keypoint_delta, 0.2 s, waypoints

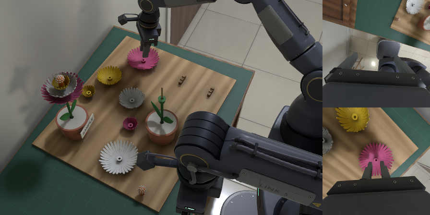R -59 1023 1005, -13 99 -4, -27 0 96, 23. L 60 721 306, 0 100 0, 23 0 97, 110. Base. Camera 1087, 0 80 59, 100 0 0

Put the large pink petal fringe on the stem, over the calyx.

R500505499499500501499500501 L500500500 B500500500
